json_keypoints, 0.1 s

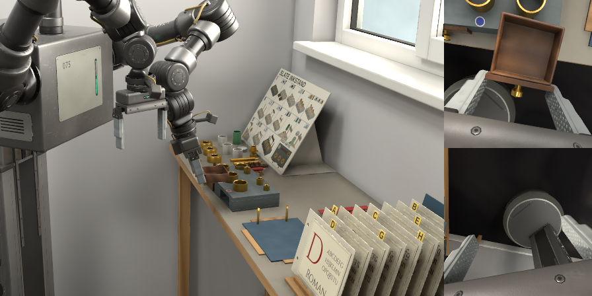R 380 -136 252, 0 0 -100, -45 -89 0, 110. L 436 90 97, 25 16 -95, 54 -84 1, 77. Base. Camera 1060 -1453 701, -32 90 -30, 94 35 3
{"right": {"points": [380.4, -136.0, 372.0, 409.7, -77.8, 252.1, 350.7, -193.6, 251.9]}, "left": {"points": [405.9, 70.9, 211.9, 462.7, 49.1, 97.7, 410.2, 130.4, 97.0]}, "base": [0.0, 0.0, 0.000]}

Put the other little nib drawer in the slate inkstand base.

{"right": {"points": [380.5, -136.0, 371.4, 409.9, -77.7, 251.6, 350.8, -193.5, 251.3]}, "left": {"points": [388.0, 62.6, 171.3, 441.6, 44.7, 56.9, 394.3, 117.6, 56.3]}, "base": [0.0, 0.0, -0.001]}
